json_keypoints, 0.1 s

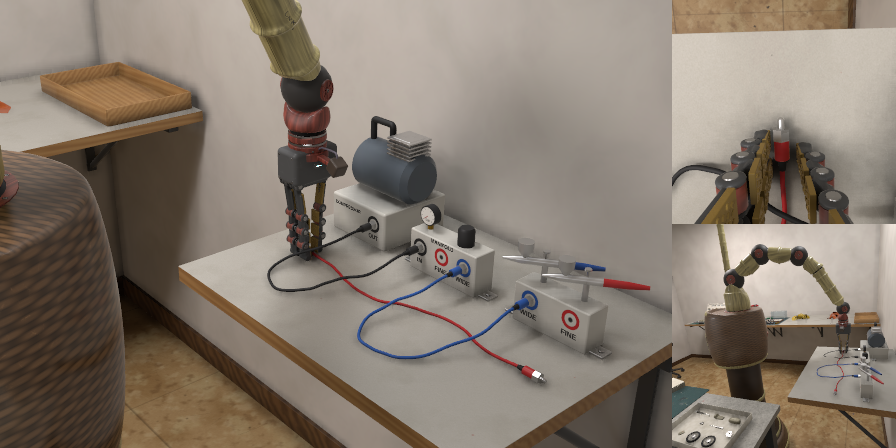R 688 -127 20, 0 0 -100, 89 -45 0, 22. Base. Camera -552 -686 686, 84 34 -42, 38 -92 0
{"arm": {"points": [688.0, -127.2, 140.2, 669.2, -117.7, 20.2, 706.8, -136.8, 20.2]}, "base": [0.0, 0.0, 0.000]}

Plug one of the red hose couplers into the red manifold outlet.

{"arm": {"points": [688.7, -126.8, 138.7, 678.5, -122.6, 18.8, 696.7, -131.9, 18.7]}, "base": [0.2, -0.1, 0.000]}
